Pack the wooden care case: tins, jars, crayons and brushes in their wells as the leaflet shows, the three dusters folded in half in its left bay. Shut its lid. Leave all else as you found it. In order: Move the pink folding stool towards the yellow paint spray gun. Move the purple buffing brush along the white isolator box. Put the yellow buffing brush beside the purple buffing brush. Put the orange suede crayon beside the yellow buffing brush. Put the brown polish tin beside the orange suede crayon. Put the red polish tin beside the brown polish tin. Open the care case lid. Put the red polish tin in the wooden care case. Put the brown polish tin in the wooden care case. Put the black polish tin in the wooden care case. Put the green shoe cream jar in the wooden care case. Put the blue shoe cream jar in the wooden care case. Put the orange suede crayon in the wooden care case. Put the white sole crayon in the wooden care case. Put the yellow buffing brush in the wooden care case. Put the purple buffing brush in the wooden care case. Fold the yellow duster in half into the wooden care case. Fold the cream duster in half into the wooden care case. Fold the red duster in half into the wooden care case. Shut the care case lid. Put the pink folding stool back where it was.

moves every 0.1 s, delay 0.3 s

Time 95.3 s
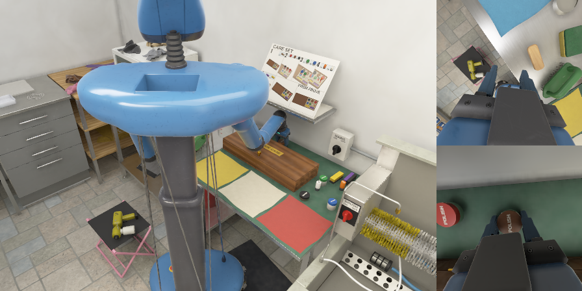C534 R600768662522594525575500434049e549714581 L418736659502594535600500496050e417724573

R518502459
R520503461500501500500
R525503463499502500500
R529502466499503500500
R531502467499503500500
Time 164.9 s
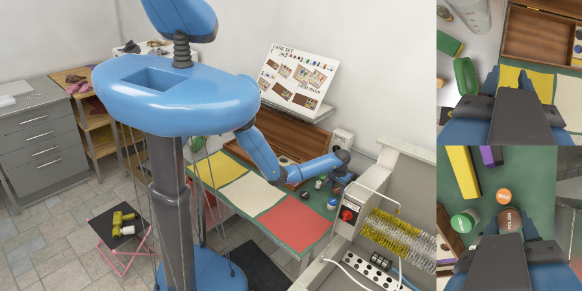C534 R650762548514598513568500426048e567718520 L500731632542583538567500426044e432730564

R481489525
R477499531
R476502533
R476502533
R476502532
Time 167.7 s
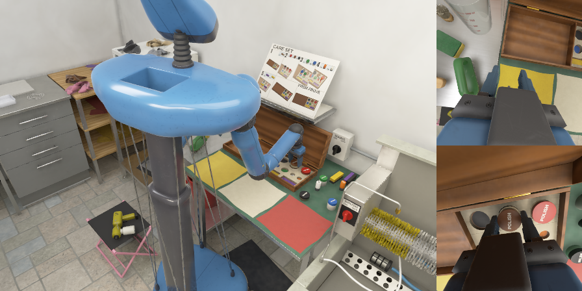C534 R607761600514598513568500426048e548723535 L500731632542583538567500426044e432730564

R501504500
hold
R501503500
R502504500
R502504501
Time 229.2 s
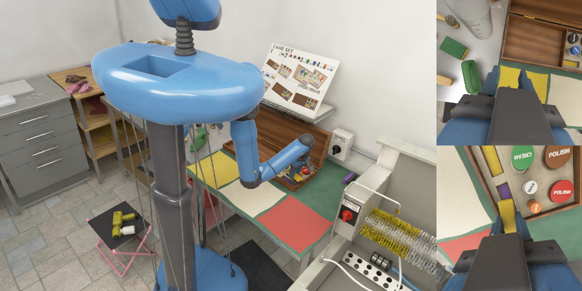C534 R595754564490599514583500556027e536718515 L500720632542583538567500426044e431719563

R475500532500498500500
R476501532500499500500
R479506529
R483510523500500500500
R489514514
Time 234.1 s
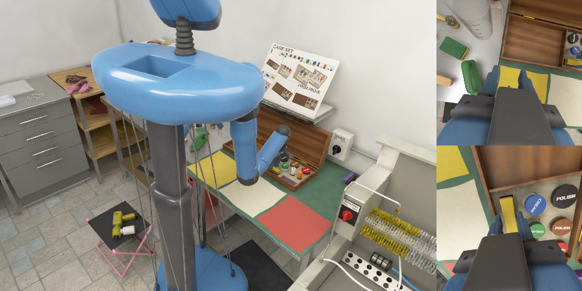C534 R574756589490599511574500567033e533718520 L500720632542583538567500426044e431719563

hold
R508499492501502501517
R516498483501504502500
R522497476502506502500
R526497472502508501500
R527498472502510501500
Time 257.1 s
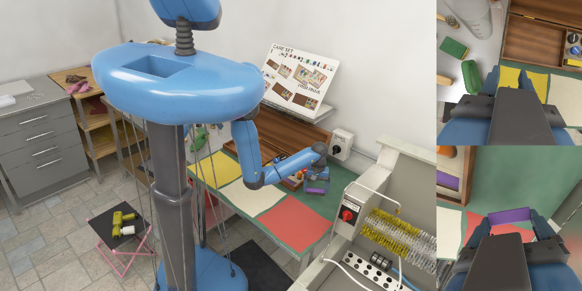C534 R618754535509600498596491474087e539717513 L500720632542583538567500426044e431719563

R498498504509508498500
R497498505511510498500
R497498505512510498500
R497497505512510498500
R497497505511510498500
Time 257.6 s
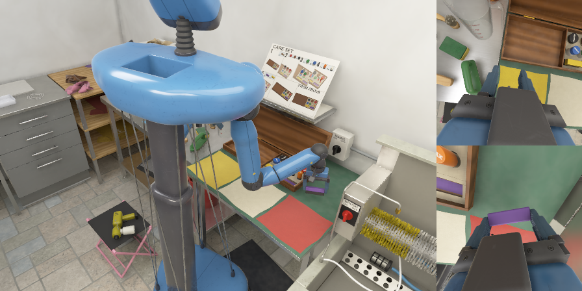C534 R617753537511599508593493464087e536718512 L500720632542583538567500426044e431719563

R497498506511509498500
R496498507511509498500
R493499512510511497500
R488499517508512495500
R485499521507512494500
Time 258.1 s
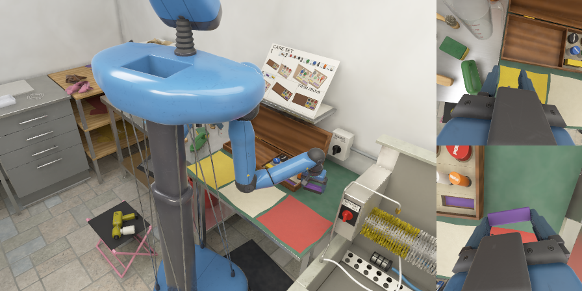C534 R615752540518595527584499446087e529719509 L500720632542583538567500426044e431719563

R483499523507511494500
R481500525506510495500
R478501528505508496500
R475501531503504498500
R474502532501501499500
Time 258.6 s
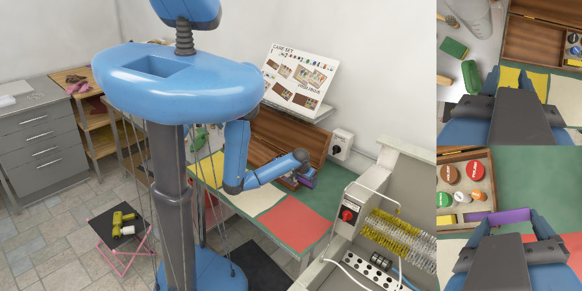C534 R608752550532589533572500430087e517718506 L500720632542583538567500426044e431719563

R476506529
R480511523
R488515514
R495517505
R500511500
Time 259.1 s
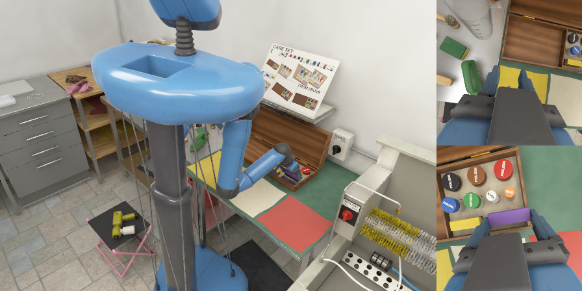C534 R594754566537586534567500426087e510717498 L500720632542583538567500426044e431719563

hold
R500500500
hold
hold
hold
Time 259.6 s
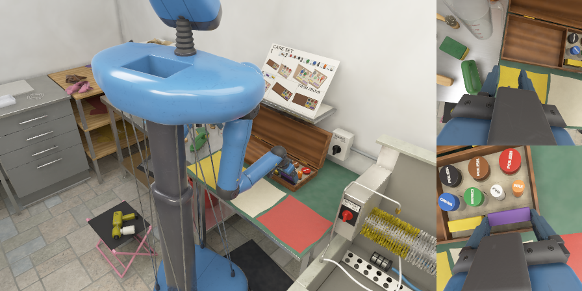C534 R592759568537586534567500426087e510717496 L500720632542583538567500426044e431719563

R501501499
R502503499
hold
R501502500
R500502500
R500502500
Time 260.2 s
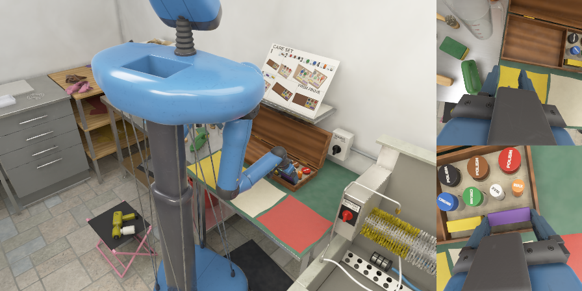C534 R592760568537586534567500426087e510717496 L500720632542583538567500426044e431719563

R500502500
R500502500
R500502500
R500503500
hold
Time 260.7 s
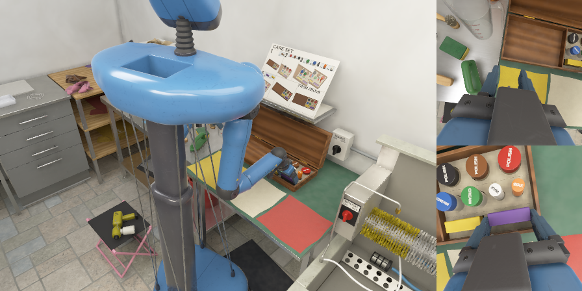C534 R592761568537586534567500426087e510717496 L500720632542583538567500426044e431719563

R500502500
R500502500
R501502499
R501502499
R500502500
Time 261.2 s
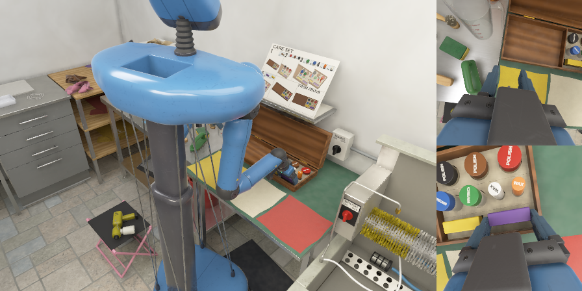C534 R592763568537586534567500426087e510717496 L500720632542583538567500426044e431719563

R500502500
hold
hold
R500500500500500500500
hold
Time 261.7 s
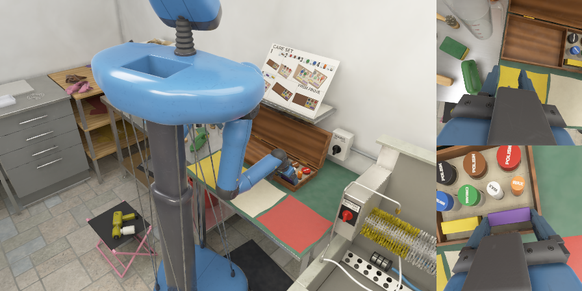C534 R592763568537586535567501426087e510717496 L500720632542583538567500426044e431719563

hold
hold
R501500500500500500510
R501500500500500500504
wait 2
R500500500
hold
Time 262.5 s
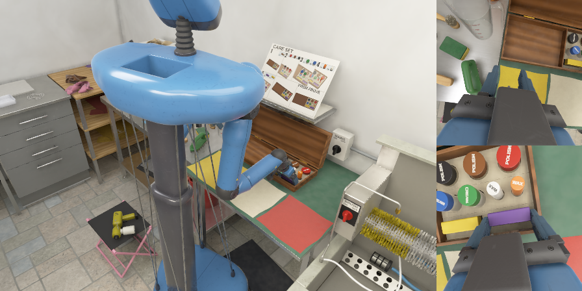C534 R592763568537586535567501426094e510717496 L500720632542583538567500426044e431719563

hold
hold
hold
R500494500
R500488500
R499481500499500501500
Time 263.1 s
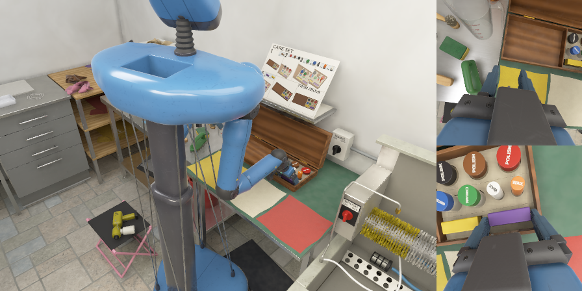C534 R592763568537586535567501426091e510717496 L500720632542583538567500426044e431719563

R498476498498500502500
R495476495497500504500
R493478493495500505500
R492479492494501506500
R491480492494501507500
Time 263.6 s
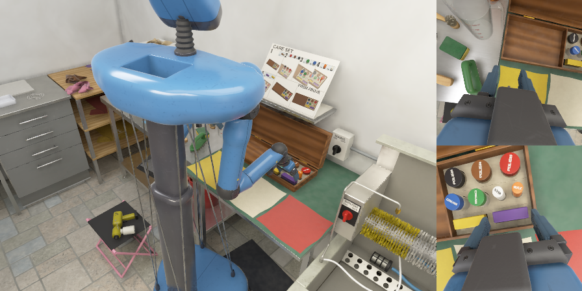C534 R591754567535588533567501426091e511717497 L500720632542583538567500426044e431719563

R493484494495500505500
R495490496497500504500
R498495498
hold
hold
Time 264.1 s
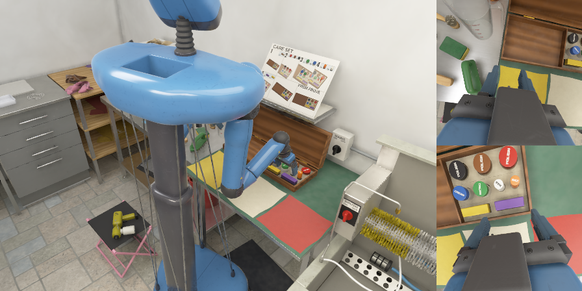C534 R587743563526594524567500426091e516718501 L500720632542583538567500426044e431719563

hold
R501498500 L500498500
R501491500e500491500 L500491500e500491500
R500483500e500482500 L501482500e500482500
R500478500e500478500 L501478500e500478500
R500478499e501479500 L500478499e500479500
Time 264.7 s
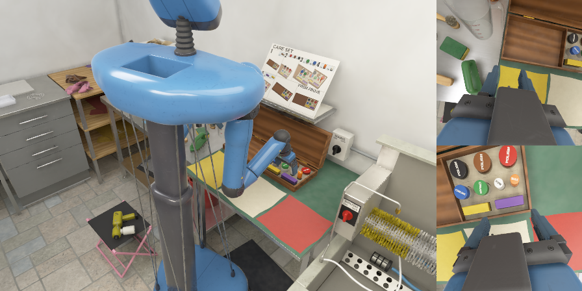C534 R587741563525594523567501426091e516717501 L500718632542583538567500426044e431717564

R500480499e500480500 L500480500e499480499
R500488500e499484499 L500487500e498484498
hold
hold
hold
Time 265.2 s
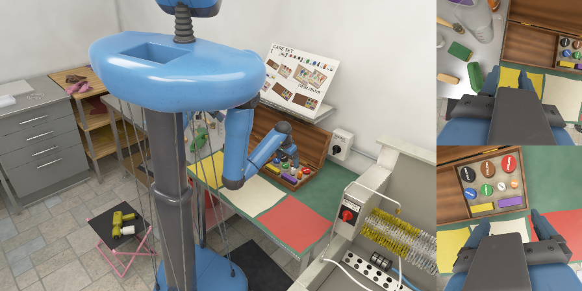C534 R587731563525594524567501426091e516707501 L500708632542583538567500426044e431708564

hold
hold
B499500497
B497499486
B494499468
B490499451
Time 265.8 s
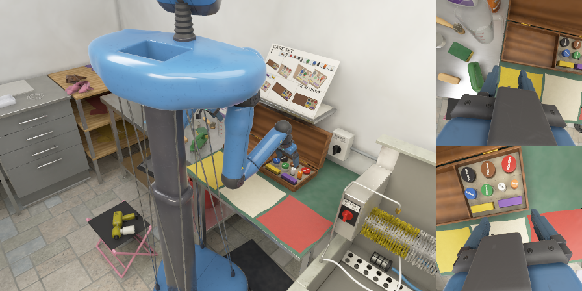C534 R587730563525594523567501426091e516706501 L500708632542583538567500426044e431706563

R501499498500500500500 B487499441
B486498438
B488498442
B490499452
B493499468
